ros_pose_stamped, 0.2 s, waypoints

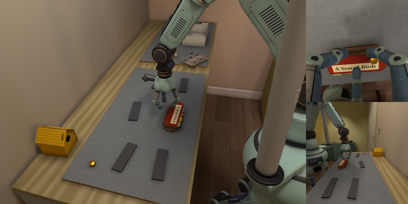R 384 233 81, 0 0 -100, 15 -99 0, 39, tips 0 -27 146, 24 14 146, -25 14 147. Base. Camera -254 610 690, 70 -35 -63, -48 -88 -5
pose: {position: {x: 0.3838, y: 0.2326, z: 0.0805}, orientation: {x: 0.997, y: 0.075, z: 0.000, w: 0.001}}
gripper: {position: 0.0394}
thumb: {thumb_x: 0.0000, thumb_y: -0.0271, thumb_z: 0.1462}
index: {index_x: 0.0236, index_y: 0.0136, index_z: 0.1465}
middle: {middle_x: -0.0252, middle_y: 0.0137, middle_z: 0.1470}
base: {forward: 0.0000, left: 0.0000, turn_left: 0.000}

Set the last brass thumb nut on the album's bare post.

pose: {position: {x: 0.3646, y: 0.3154, z: 0.0797}, orientation: {x: 0.935, y: 0.355, z: 0.001, w: -0.001}}
gripper: {position: 0.0385}
thumb: {thumb_x: 0.0000, thumb_y: -0.0272, thumb_z: 0.1462}
index: {index_x: 0.0245, index_y: 0.0136, index_z: 0.1472}
middle: {middle_x: -0.0242, middle_y: 0.0133, middle_z: 0.1467}
base: {forward: -0.0001, left: 0.0003, turn_left: 0.000}
